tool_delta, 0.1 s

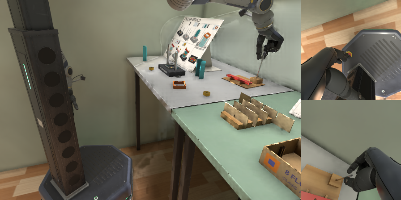R 493 181 834, -2 100 6, 95 1 31, 2, tips 15 34 125, 16 59 126, 7 44 73, -10 40 65, -21 39 59. L -431 543 947, 42 69 -59, 53 -72 -45, 96, tips 15 12 123, 21 -106 124, 4 -106 125, -13 -107 122, -28 -104 102. Base. Camera 1109, 1 43 90, 100 -1 0

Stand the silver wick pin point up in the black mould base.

R500500500500500500511t500493499i499508499m500500501r500500501l500500501 L500500500 B500500500
